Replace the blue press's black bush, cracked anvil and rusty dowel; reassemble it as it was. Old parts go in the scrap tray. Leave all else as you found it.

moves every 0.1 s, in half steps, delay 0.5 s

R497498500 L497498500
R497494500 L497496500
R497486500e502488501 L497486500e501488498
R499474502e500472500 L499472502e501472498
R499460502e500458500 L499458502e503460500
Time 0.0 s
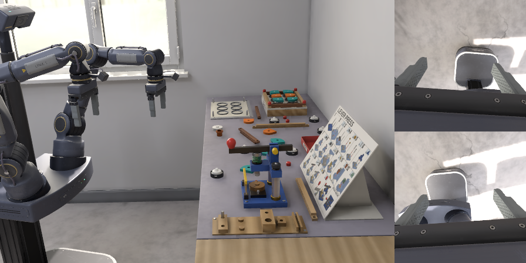C520 R403612592500600500474500404110e327574585 L452637684500600500474500404110e382579720

R497450500e503456500 L498450499e503456500
R497444500e504456501 L498444499e501456498
R497448500e504456501 L497448500e501456498
R497452500e502454501 L497452500e501454498
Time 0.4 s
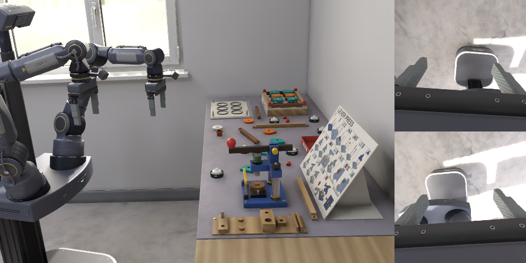C520 R403610592500600500474500404110e327573585 L452635684500600500474500404110e382578720

R497452500e503456500 L497454500e501456498
R499456502e503458500 L497456500e501458498
R500456500e503458500 L499454502e501458498
R497458500e502458501 L499456502e503458500
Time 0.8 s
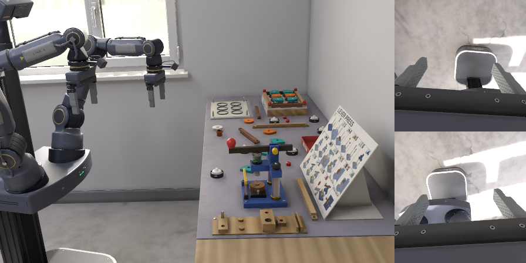C520 R403600592500600500474500404110e328565585 L452625684500600500474500404110e382569720

R497456500e500458500 L497456500e503458500
R497458500e500456500 L497458500e502458501
R497456500e500456500 L497458500e500456500
R497456500e500456500 L497456500e501456498
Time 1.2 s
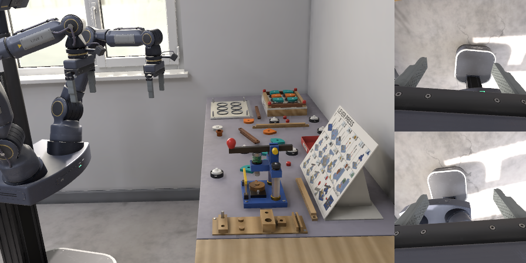C520 R403590592500600500474500404110e328553585 L452614684500600500474500404110e382558720

R499454502e500456500 L497454500e501456498
R497460500e500458500 L497460500e503458500
R497468500e498456499 L499468502e503458500
R497480500e498470499 L499480502e503470500
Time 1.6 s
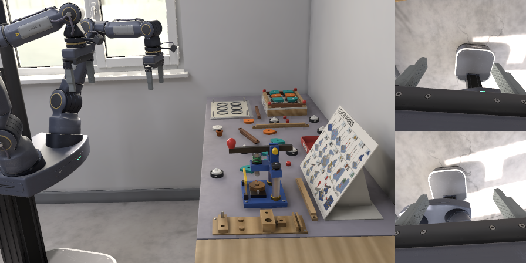C520 R403582592500600500474500404110e328547585 L452607684500600500474500404110e382551720

hold
hold
hold
hold
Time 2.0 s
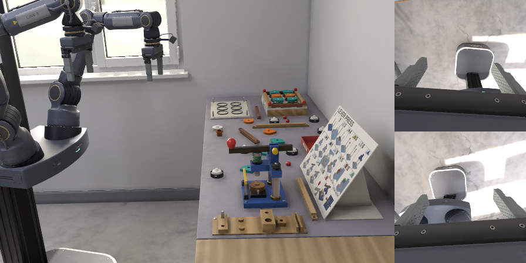C520 R403574592500600500474500404110e328538585 L452598684500600500474500404110e382542720

R504506501500494500500
R513518500500486500500
R524532501500478500500
R532540501500470500500
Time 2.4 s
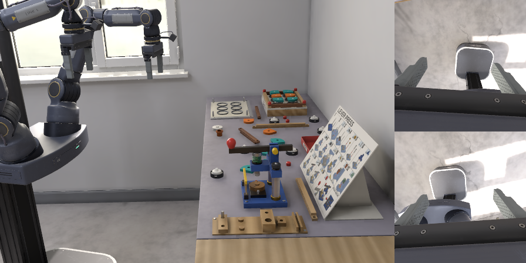C520 R403572592500600500474500404110e327534585 L452597684500600500474500404110e382539720

R537546500500466500500
R538548499500464500500
R536546499501466498500
R533544500500468497500
R526532499498474499500
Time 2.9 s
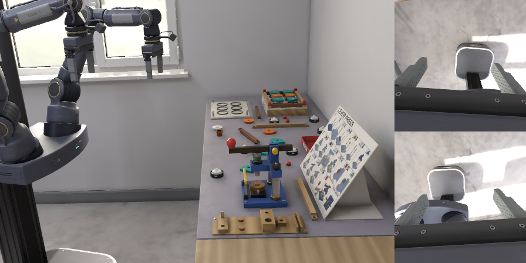C520 R405576592500600500482500402110e329534585 L452597684500600500474500404110e382539720

R517522500500482500500
R509510502
hold
hold
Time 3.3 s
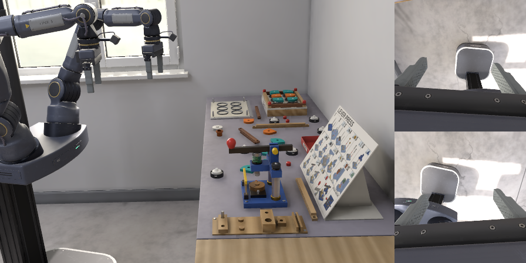C520 R414586592499600500507500400110e336535585 L452597684500600500474500404110e382539720

hold
hold
hold
R496496499
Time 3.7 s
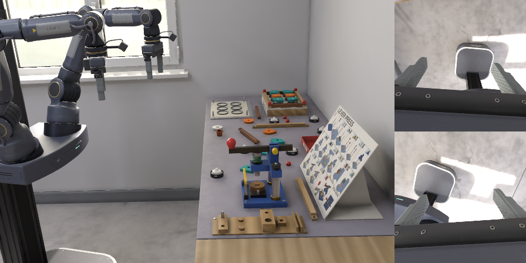C520 R418591592500600500520500402110e340537585 L452597684500600500474500404110e382539720

hold
hold
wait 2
B505499502
B514498505
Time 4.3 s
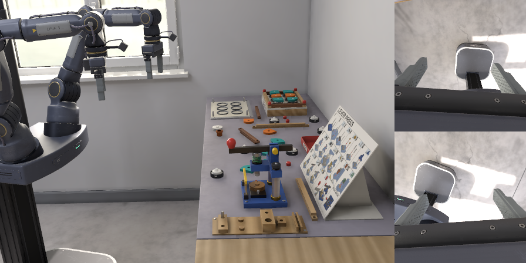C520 R418591592500600500520500402110e340536585 L452597684500600500474500404110e382539720

R500500500 B525497509
B535496512
B544495515
B553493519
B559493521
B565492523
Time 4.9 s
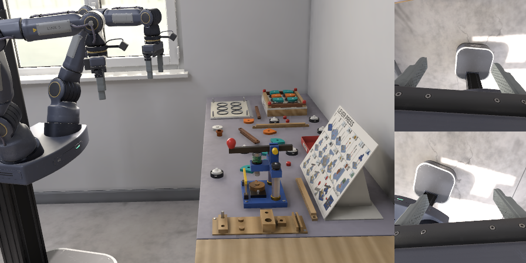C520 R421591591500600500521500402110e346536583 L454596684500600500475500403110e386539719

B568492524
B572492526
B573492526
B572492526
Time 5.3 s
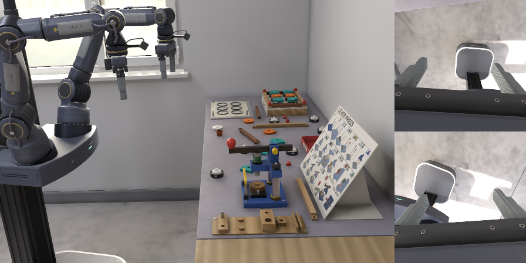C520 R438591590500600500524500403110e361536579 L468597683500600500478500402110e397539716

B569492525
B565492523
B558493521
B553493519
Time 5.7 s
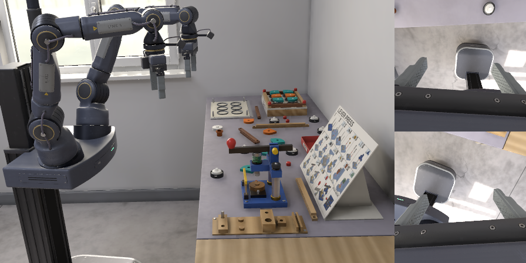C520 R469591588500600500531500405110e393536572 L493597683500600500485500401110e419539711

B546494516
B537495513
B526497510
B515498506
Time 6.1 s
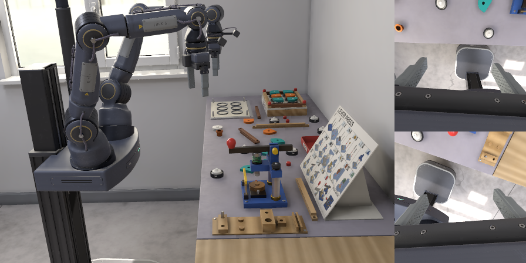C520 R501591588500600500538500407110e425536567 L518597685500600500492500400110e442538708

hold
hold
hold
hold
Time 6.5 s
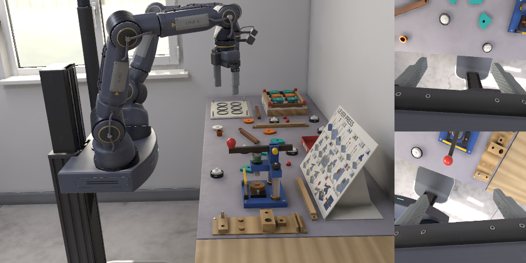C520 R523591590500600500542500409110e448536565 L535597688500600500497500400110e458538706

hold
hold
hold
R504508501500494500460
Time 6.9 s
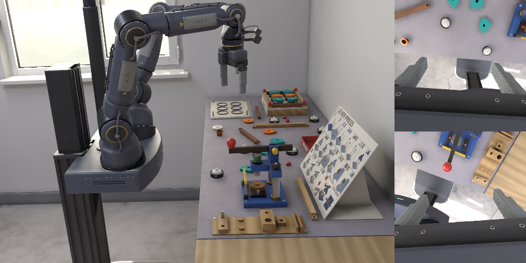C520 R526591590500600500543500410110e452536565 L537596688500600500498500400110e460538706

R514520501500484500460
R526536502500474500460
R533544502500468500460
R538550503500464500460
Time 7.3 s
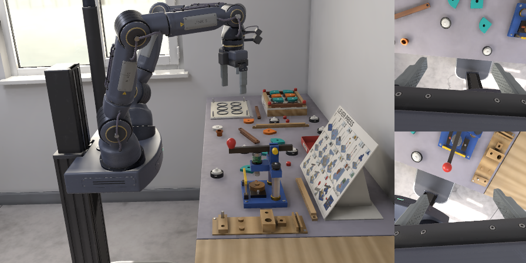C520 R527591590500600500543500410110e452536565 L538597688500600500498500400110e461539706

R540552503501462498460
R540552503501462498466
R540552503500462500500
R540552503498462499500
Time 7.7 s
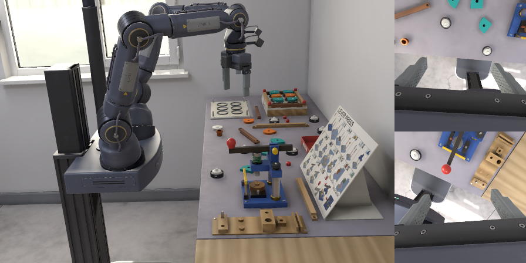C520 R530595591500600500552500414094e455537565 L537597688500600500498500400110e461539706

R540554503500460497500
R540552503501462498500
R540552503500462500500
R542554501500462500500
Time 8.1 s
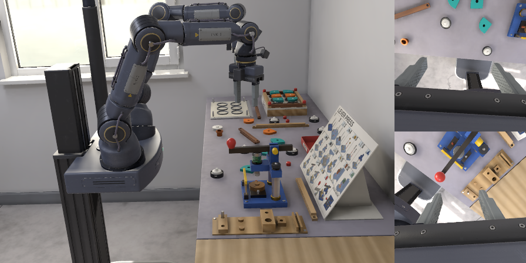C520 R538606591499600501572501431054e464541566 L537597688500600500498500400110e461539706

R540552503501462498500
R540552503501462498500
R538550503498464499500
R532546504498468499500
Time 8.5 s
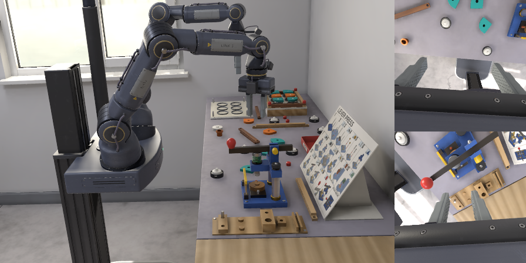C520 R548618592499600500590501456036e476548567 L537597688500600500498500400110e461538706

R523542502501476498500
R513540500501486498500
R506536499
R500522500
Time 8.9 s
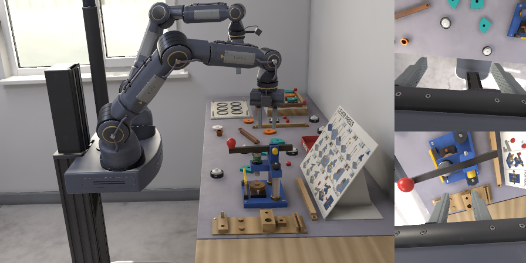C520 R556628593499600500598501478036e483554568 L537597688500600500498500400110e461538706

R498508499500500500500
hold
hold
R497512500
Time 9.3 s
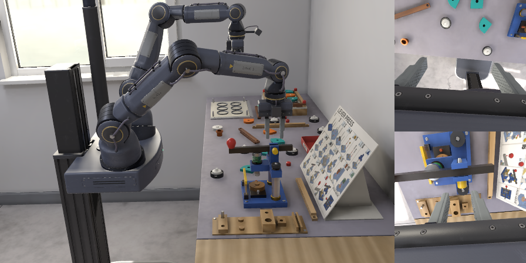C520 R561637593500600500600500496036e489560568 L537597688500600500498500400110e461538706

R499528502498500499500
R498538499
R500538500
R497534500
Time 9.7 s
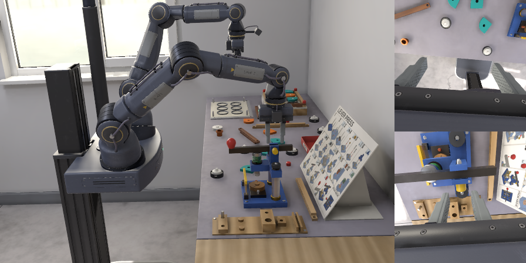C520 R561640593500600500600500497036e490561568 L537597688500600500498500400110e461538706

R497528500
R497514500
hold
R497500500
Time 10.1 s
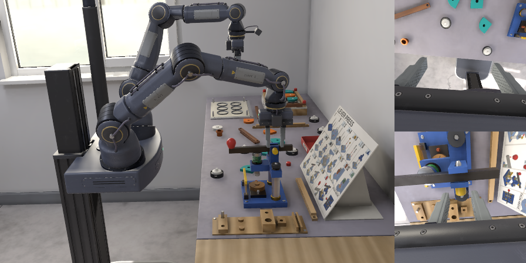C520 R562645593500600499600500497036e491563569 L537597688500600500498500400110e461538706

R498498499501500498464
hold
hold
hold
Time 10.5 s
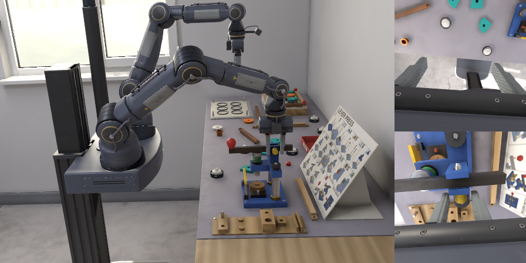C520 R562651593500600499600500497036e492565569 L537597688500600500498500400110e461538706

hold
hold
hold
hold
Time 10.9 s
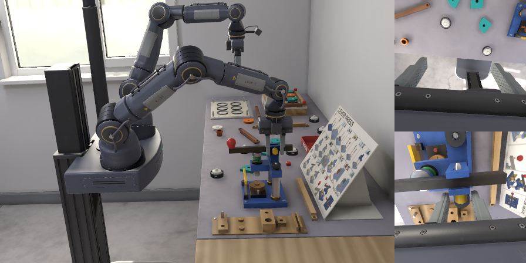C520 R562651593500600500600500497034e492564568 L537597688500600500498500400110e461538706

R497498490
R497498478
R496498459
R496500449
R493500440
R488500433497500500500
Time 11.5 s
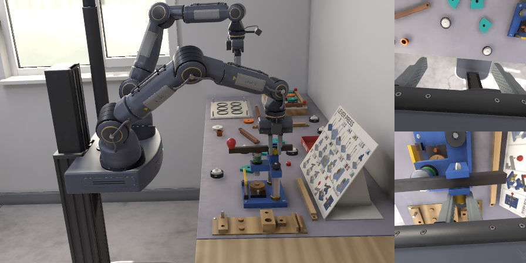C520 R562651593500600500600500497018e492564568 L537597688500600500498500400110e461538706

R471502428494500501500
R454508428494500501500
R447528437494500501500
R446552439492500501500
